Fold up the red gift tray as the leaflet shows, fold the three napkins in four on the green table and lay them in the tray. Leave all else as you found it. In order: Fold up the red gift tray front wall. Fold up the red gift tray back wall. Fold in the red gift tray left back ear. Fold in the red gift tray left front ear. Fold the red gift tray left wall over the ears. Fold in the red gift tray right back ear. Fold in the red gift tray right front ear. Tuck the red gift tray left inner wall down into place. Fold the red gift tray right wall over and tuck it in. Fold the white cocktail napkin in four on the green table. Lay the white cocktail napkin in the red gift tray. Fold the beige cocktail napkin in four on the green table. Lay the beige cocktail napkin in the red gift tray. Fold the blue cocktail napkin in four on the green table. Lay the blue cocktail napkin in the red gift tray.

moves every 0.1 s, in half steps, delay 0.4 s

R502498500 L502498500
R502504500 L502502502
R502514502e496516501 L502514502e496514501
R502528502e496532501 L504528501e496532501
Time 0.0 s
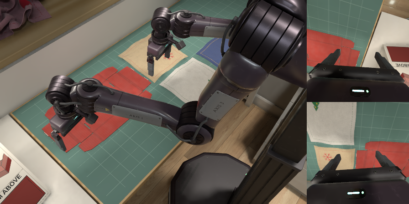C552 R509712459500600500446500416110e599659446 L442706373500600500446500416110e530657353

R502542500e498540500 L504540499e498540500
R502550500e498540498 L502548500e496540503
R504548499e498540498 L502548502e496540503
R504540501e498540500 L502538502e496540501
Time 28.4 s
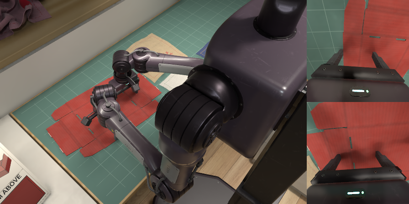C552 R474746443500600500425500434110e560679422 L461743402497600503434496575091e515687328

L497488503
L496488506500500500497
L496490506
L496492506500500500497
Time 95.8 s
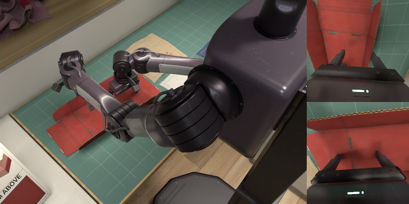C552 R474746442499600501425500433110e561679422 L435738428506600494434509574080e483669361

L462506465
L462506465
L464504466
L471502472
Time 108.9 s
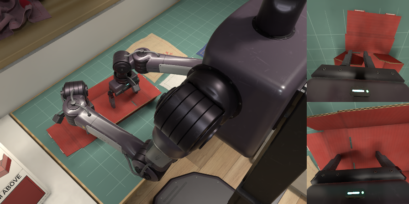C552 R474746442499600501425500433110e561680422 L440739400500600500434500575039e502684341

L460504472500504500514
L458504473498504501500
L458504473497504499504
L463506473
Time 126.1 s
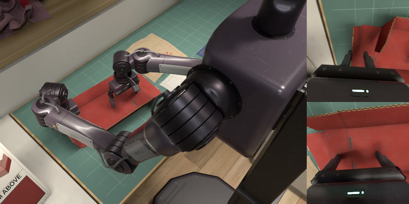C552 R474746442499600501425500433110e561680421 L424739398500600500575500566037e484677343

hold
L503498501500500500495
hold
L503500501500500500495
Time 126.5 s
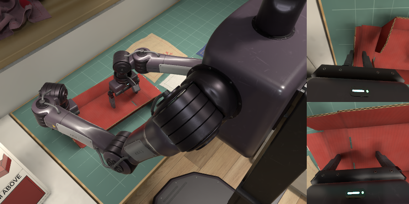C552 R474746442499600501425500433110e561680421 L424739398500600500575500566027e484677343

hold
L502498499498500501497
L503494501
L503490503500500500497
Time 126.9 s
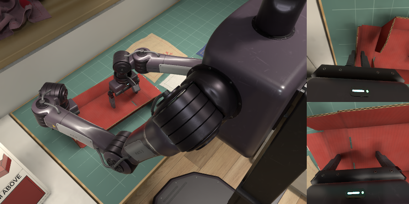C552 R474746442499600501425500433110e561680421 L424739398500600500575500566013e484677343

L503486503501500502500
L506482504499500503497
L507480506
L509480507497500503500
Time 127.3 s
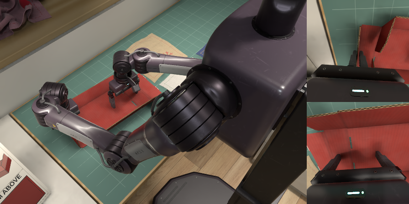C552 R474746442499600501425500433110e561680421 L424738398499600499575501566004e484677344

L510480509497500503505
L512482509497500503500
L512482510
L512484510498500501500
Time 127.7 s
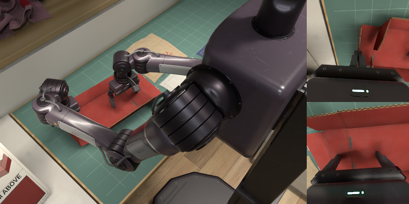C552 R474746442499600501425500433110e561680421 L424735398498600498575503566003e486678346

L513484512497500503500
L515486512497500503500
L515486512498500501500
L516488513498500501500
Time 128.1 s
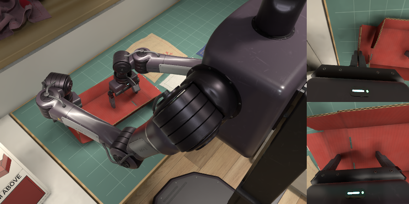C552 R474746442499600501425500433110e561680421 L426731400495600496575507566003e488678347

L515490512499500503500
L512494509498500501500
L508498505
L506500504
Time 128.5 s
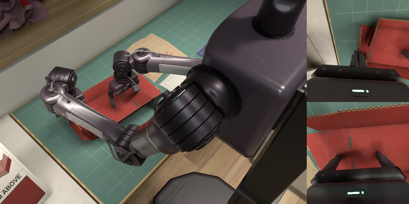C552 R474746442499600501425500433110e561680421 L428728401492599493574511566003e490678349

hold
hold
L507500506500500500500
L512498509
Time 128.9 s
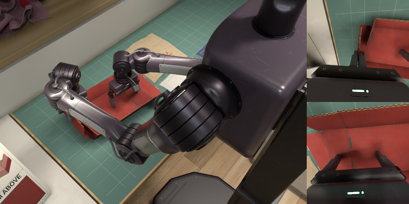C552 R474746442499600501425500433110e561680421 L429727403490599491574513566003e491678350

L516496513498498501500
L519496517499498503500
L520496518499500503500
L521498518498500501500
L521500518498500501500
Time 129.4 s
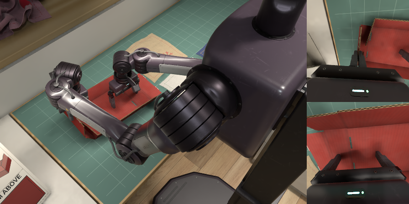C552 R474746442499600501425500433110e561679422 L430726404489599490574515566003e492678350

L519502517499500503500
L519502517499500503500
L519504517498500501500
L516506515500500500500
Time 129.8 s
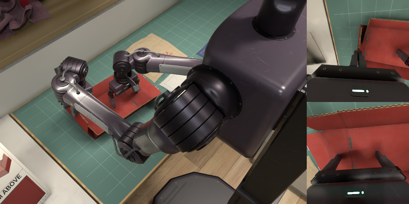C552 R474746442499600501425500433110e561679422 L433724406486598487573519565003e493678351

L512506510500500500500
L509506507
hold
hold
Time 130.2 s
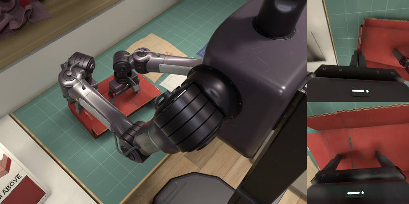C552 R474746442499600501425500433110e561679422 L436724409483597484573523565003e493678352

L499506498503500497500
L494508496505500496500
L490510491506500493500
L487512488506500493500
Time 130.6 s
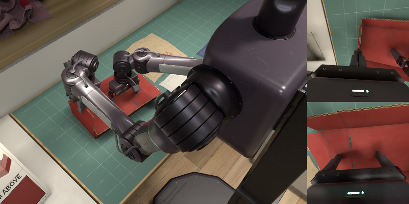C552 R474746442499600501425500433110e561679422 L438724410482597484572525564003e493678352

L484514487506500493500
L484516485507500491500
L484518487509500490500
L487520488507498491500
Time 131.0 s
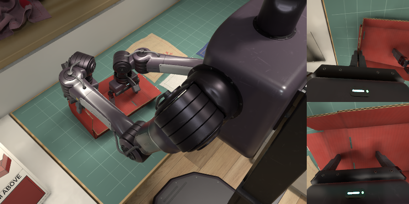C552 R474746442499600501425500433110e561679422 L435724408484598486573521565003e493678352

L490520489507500491500
L490520491507500491500
L493518494506500493500
L497514499506500493500
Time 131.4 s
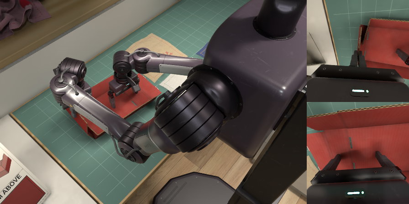C552 R474746442499600501425500433110e561679422 L431725404489599490574515566003e492678351

L503510501
hold
hold
L503498501500500500500
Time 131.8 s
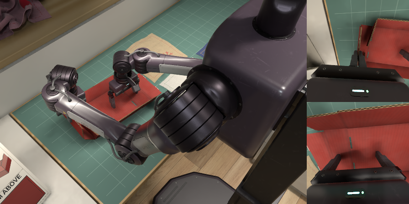C552 R474746442499600501425500433110e561679422 L428728402493600493574510566003e490678350

hold
hold
hold
L502498499
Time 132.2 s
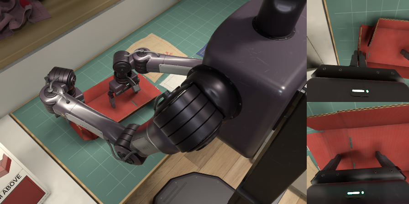C552 R474746442499600501425500433110e561679422 L428728401493600494575509566003e490678350

hold
hold
hold
L502500499500500500537
hold
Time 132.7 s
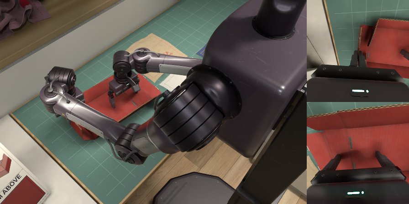C552 R474746442499600501425500433110e561680421 L428728401493600494575509566003e491678350

hold
hold
hold
hold
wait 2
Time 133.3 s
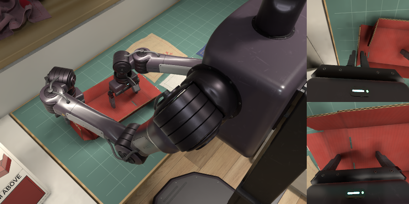C552 R474746442499600501425500433110e561680421 L428728401494600494575509566028e491678350

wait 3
L501498502501500497500e501502496
Le507506491
hold
L502500499e505508485
Le508508482
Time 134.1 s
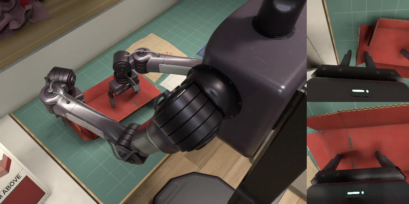C552 R474746442499600501425500433110e561679421 L428728401494600494575508566040e491678350

L503498501504498499500
L503496503506498493500
L503488501510500488500
L498474501517500483500
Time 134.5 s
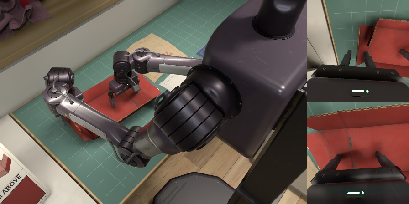C552 R474746442499600501425500433110e561680421 L428728401495600495575507566040e493680348

L497464499520500480500
L496462495520502478500
L492472490518500479500
L486490484516500479500
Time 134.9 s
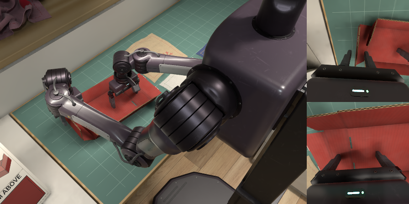C552 R474746442499600501425500433110e561680421 L428726402502600502574498567040e496679353

L477502479515500482500
L474508475513500484500
L477514479512500487500
L484522485509500490500
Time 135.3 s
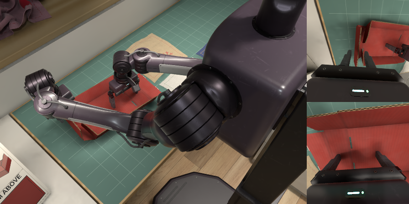C552 R474746442499600501425500433110e561679421 L426720400516597515573478565040e497675362

L490530491506500493500
L493536494503500497500e468498476
L497540497e470500471
L499540498502500499500e474502469
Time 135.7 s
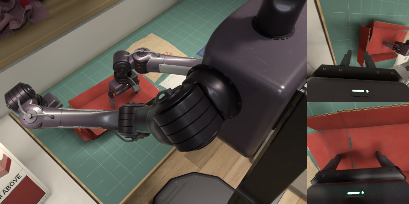C552 R474746442499600501425500433110e561680421 L421722396529592526569461561040e489671364

L504536500e479504472
L505526502e485502476
L504516500e490500484
hold
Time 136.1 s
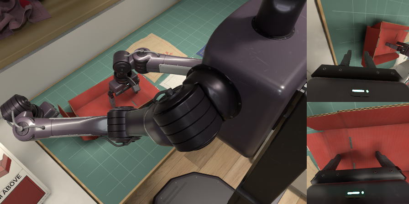C552 R474746442499600501425500433110e561680421 L419730394532590528567457560040e483670359

hold
hold
L504498505498500501500
L509498507
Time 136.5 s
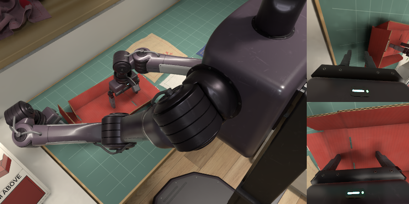C552 R474746442499600501425500433110e561680421 L420736394533590529567456560040e480671354

L512496510499500503500e503500501
L516496513e501500504
L516494513e504500505
L517494513e505500507
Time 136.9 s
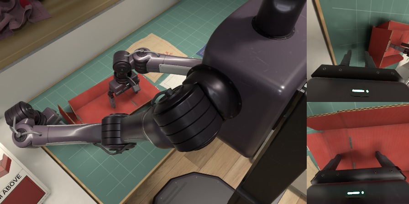C552 R474746442499600501425500433110e561680421 L420736395533590528567457560040e480671355

L518494515
L518496515
L519496517
L521496516
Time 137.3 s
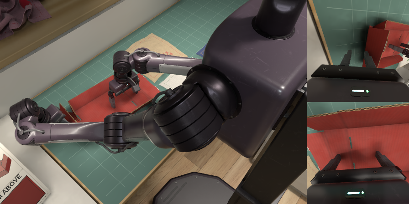C552 R474746442499600501425500433110e561680421 L422735397531591528568458560040e481671356

L518494515
L518496515
L518496515
L519498517
